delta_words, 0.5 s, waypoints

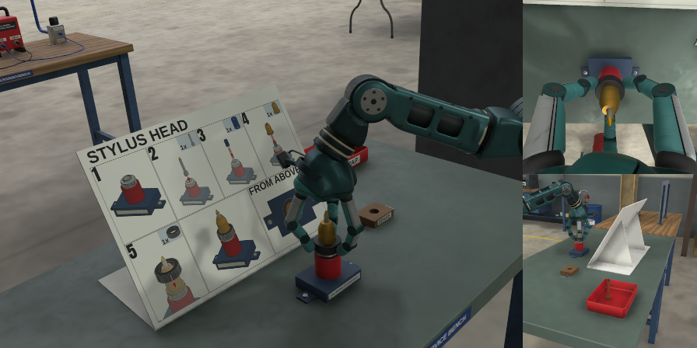R 69 502 783, 0 100 -1, 97 0 23, 43, tips 0 -30 152, 26 15 152, -26 15 152. Camera 1448, -3 43 90, 100 8 0

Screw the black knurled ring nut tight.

R down 1 ccw 57 open 1t500499500i500500500m500500500
